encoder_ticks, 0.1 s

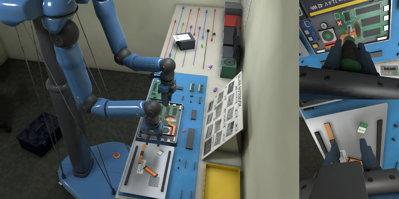R joints 5 0 105 0 -105 -95, 434 -248 111, 0 0 -100, 100 -1 0, 44. L joints -30 15 96 0 -112 6, 461 -5 169, 0 0 -100, 41 91 0, 31. Torso joints 834. Base. Camera 618 -1194 1259, -15 73 -67, 98 19 -1
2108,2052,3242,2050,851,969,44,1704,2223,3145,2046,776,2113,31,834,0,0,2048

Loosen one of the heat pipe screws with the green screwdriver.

2108,2052,3242,2050,851,969,44,1707,2223,3143,2047,777,2470,21,834,0,0,2048
